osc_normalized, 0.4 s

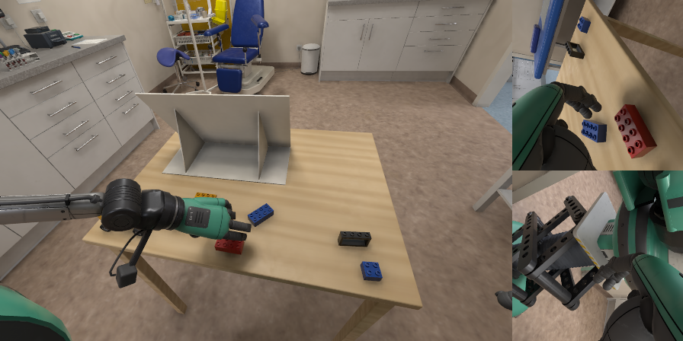R 270 -159 240, 5 47 -88, -99 11 0, 76, tips 15 1 124, 24 92 125, 6 92 125, -10 40 66, -21 39 60. L 394 220 64, 47 8 -88, -17 99 0, 80, tips 15 1 124, 24 -94 125, 6 -93 125, -10 -40 66, -22 -39 60. Base. Head 20 32. Camera 174 31 490, 68 29 -68, 34 -94 -7

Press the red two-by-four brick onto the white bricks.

[0.000, 0.000, 0.000, 0.000, 0.000, 0.000, -0.58, 0.000, 0.000, 0.000, 0.000, 0.000, 0.000, 0.000, 0.000, 0.000, 0.000, 0.000, 0.000, 0.000, 0.000, 0.000, -0.035, -0.041, -0.044, 0.001, -0.003, -0.046, -0.66, 0.000, 0.000, 0.000, 0.000, 0.000, 0.000, 0.000, 0.000, 0.000, 0.000, 0.000, 0.000, 0.000, 0.000, 0.000, 0.000, 0.000, 0.000, 0.000, 0.000]
